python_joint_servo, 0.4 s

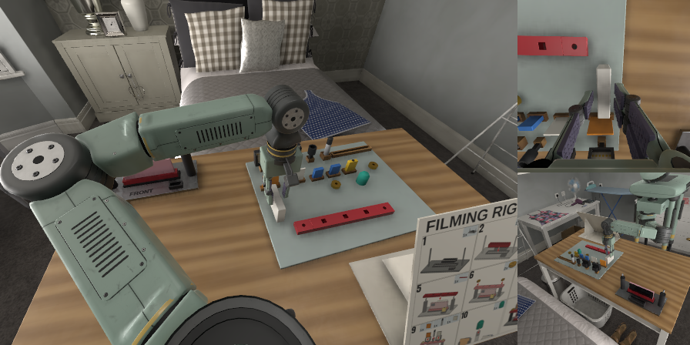R joints -44 103 78 125 73 92 94, 578 -137 83, 0 0 -100, -4 100 0, 34. Torso joints 599. Base. Head -12 46. Camera 235 -16 530, 68 -14 -72, -20 -98 0
arm.servo_j([-0.763, 1.792, 1.359, 2.188, 1.270, 1.607, 1.649])
arm.gripper.move(0.034)
torso.move(0.599)
base.move(0.000, 0.000, 0.000)
head.move(-0.202, 0.798)

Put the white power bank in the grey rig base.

arm.servo_j([-0.762, 1.768, 1.407, 2.206, 1.318, 1.579, 1.642])
